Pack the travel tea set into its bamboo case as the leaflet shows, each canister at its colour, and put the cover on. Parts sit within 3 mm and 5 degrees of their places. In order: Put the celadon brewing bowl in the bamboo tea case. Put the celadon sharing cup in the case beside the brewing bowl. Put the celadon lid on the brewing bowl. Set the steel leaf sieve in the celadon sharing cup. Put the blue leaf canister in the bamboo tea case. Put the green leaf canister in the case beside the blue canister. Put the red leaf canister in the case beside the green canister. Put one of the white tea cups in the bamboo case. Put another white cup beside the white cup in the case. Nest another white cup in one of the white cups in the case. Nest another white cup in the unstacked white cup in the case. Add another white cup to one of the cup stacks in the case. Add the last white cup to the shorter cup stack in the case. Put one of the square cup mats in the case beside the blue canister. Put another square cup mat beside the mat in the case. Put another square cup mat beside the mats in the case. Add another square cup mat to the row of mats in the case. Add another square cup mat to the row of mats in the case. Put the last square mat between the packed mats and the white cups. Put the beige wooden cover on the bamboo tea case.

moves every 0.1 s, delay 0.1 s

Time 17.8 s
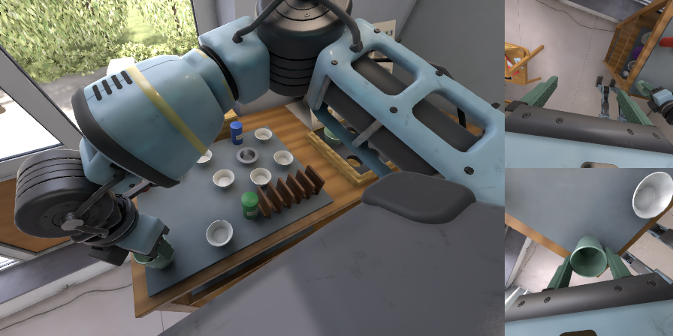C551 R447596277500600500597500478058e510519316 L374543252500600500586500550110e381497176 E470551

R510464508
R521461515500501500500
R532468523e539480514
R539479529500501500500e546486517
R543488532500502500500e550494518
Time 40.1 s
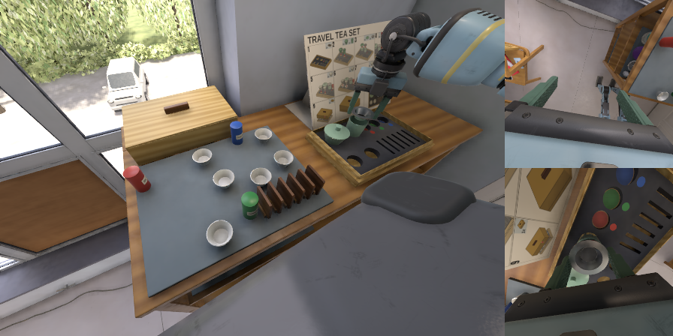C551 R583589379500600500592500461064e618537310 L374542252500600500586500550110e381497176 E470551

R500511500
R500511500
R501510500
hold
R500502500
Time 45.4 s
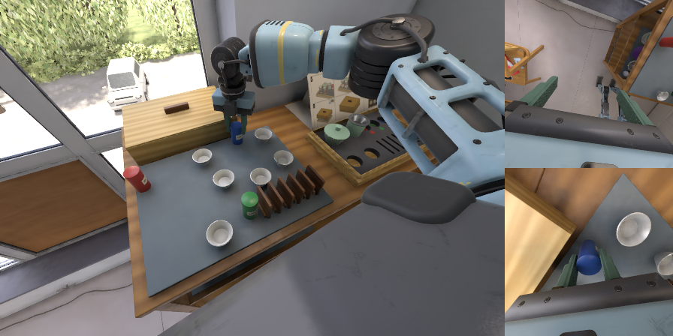C551 R482598369500600500597500478037e550532335 L374542252500600500586500550110e381497176 E470551

hold
R501493501
R503481501
R511468502500501500500
R522461504500503500500e519478497
R534462507500505500500
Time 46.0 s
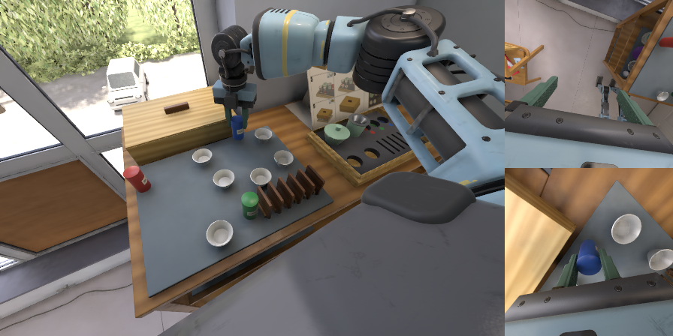C551 R485588370500600500597500477037e555526334 L374542252500600500586500550110e381497176 E470551

R544470509500507499500
R550479510500508499500
R553486510500508500500
R555490510500508500500
R554494510499508500500e537500491
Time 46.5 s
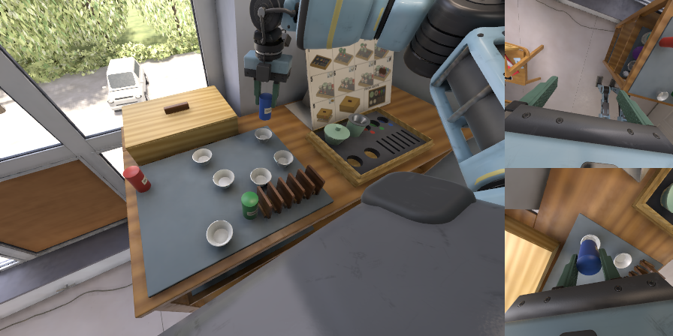C551 R511575375500600500593500464037e577522331 L374542252500600500586500550110e381497176 E470551

R554498511499508499500
R555500511500508499500
R555502511500508500500
R555503510500508500500
R555503510500508499500
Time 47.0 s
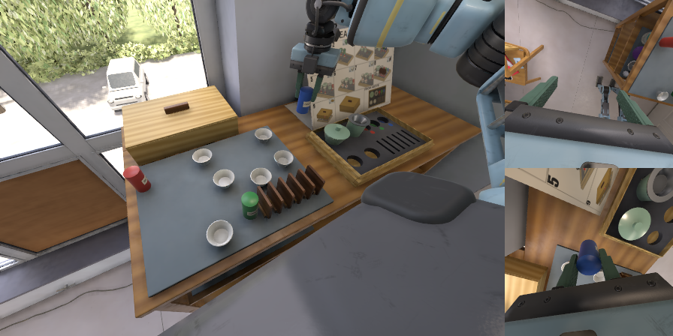C551 R540575381500600500587500450037e596526325 L374542252500600500586500550110e381497176 E470551

R554503511500509499500e524506487
R554504511500509500500e522506487
R555504511500508500500e519506488
R556505510500508499500e516506490
R555504510500508499500
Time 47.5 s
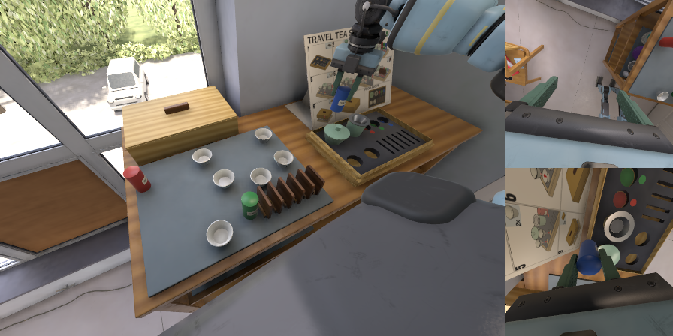C551 R570577387500600500578500437037e607529319 L374542252500600500586500550110e381497176 E470551

R554504511500508500500
R554504511500508500500
R554505510500508499500
R554507510501509499500
R550513510501508499500
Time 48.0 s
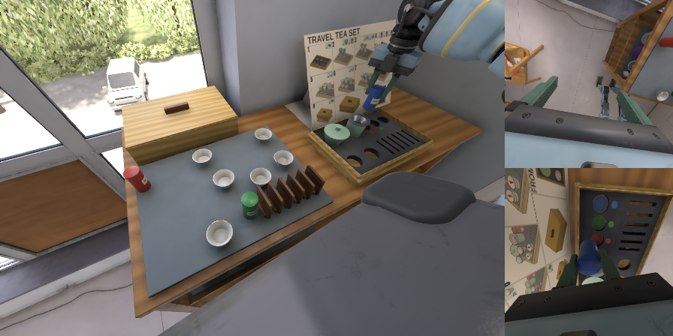C551 R600579393500600499567500426037e609532317 L374542252500600500586500550110e381497176 E470551

R544520509500506499500
R530521507500504499500
R516519504
R506513502
R502507500
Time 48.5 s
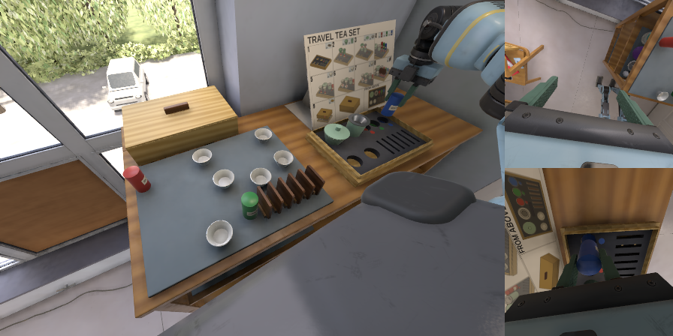C551 R617589397500600500561499421037e605536321 L374542252500600500586500550110e381497176 E470551

hold
hold
hold
hold
R499503501
R499506501
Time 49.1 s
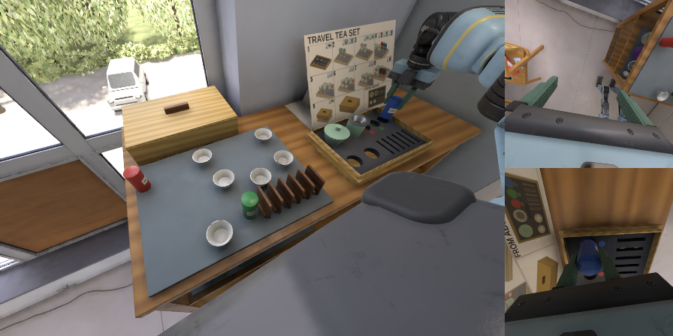C551 R617591397500600500561500421037e606536321 L374542252500600500586500550110e381497176 E470551

R499509500
R500510499
R500510500
R500510500
R500510500
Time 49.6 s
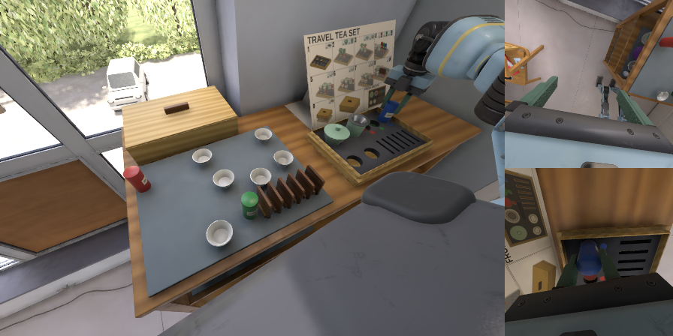C551 R617596397500600500561499421037e606538321 L374542252500600500586500550110e381497176 E470551

R500509500
R500505500
hold
hold
R500501500500500500510
hold
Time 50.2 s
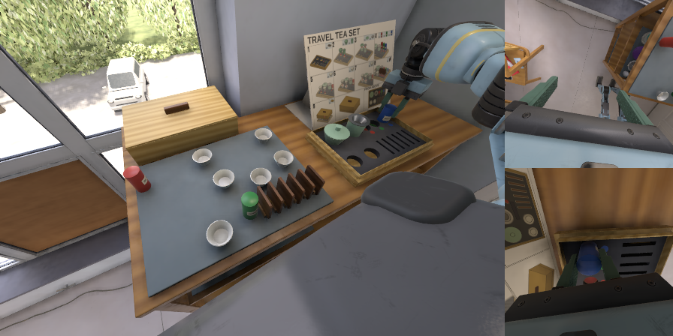C551 R617598397500600500561500421043e606539321 L374542252500600500586500550110e381497176 E470551

hold
hold
R500492500
R500480500
R493469497
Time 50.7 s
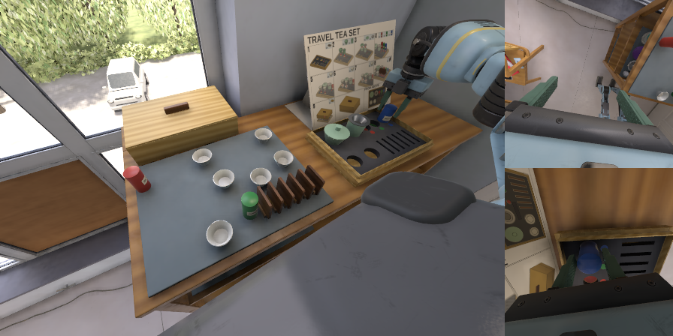C551 R617595397500600500561500421047e606538321 L374542252500600500586500550110e381497176 E470551

R482463490e514483487
R471466483500500500510
R463478477
R458488474
R455496472
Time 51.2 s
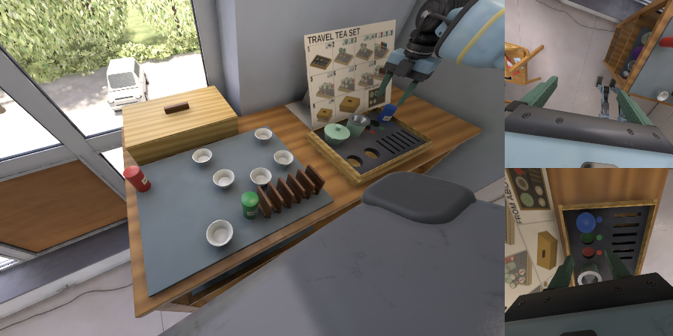C551 R601580387501600500561500421057e616534312 L374542252500600500586500550110e381497176 E470551

R453500470
R453501469500500501500
R453502469
R453504468
R453504467
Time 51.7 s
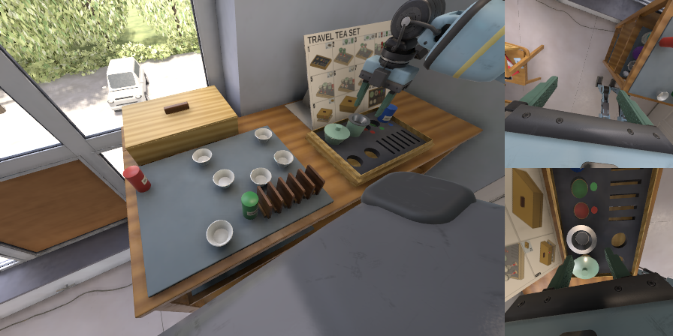C551 R576580370501600501561500421057e621537308 L374542252500600500586500550110e381497176 E470551

R454504467
R453503466
R454503467
R454503466e488491511
R454504466e486489513
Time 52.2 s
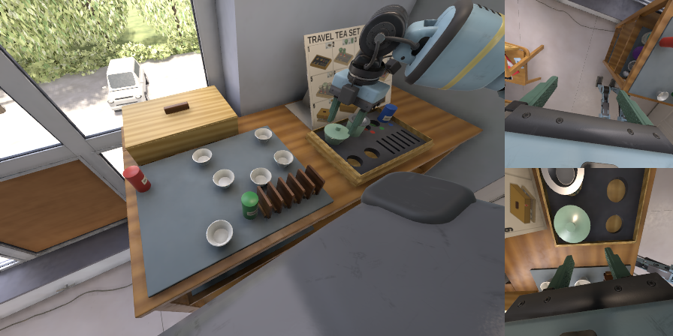C551 R552582352501600500561500421057e617535311 L374542252500600500586500550110e381497176 E470551

R455503465e482488515
R455504465
R455503465
R456503464
R456503464500500501500e466484519
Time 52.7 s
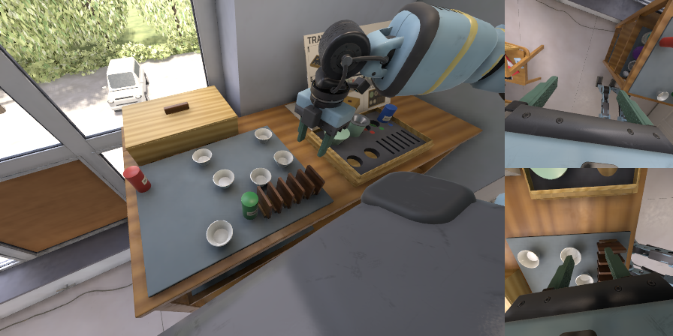C551 R528584333501600500561500420057e604529321 L374543252500600500586500550110e381497176 E470551

R456503464e461483519
R457502464e458484518
R457503464e453486517
R458503464e451489515
R461502465e451490511
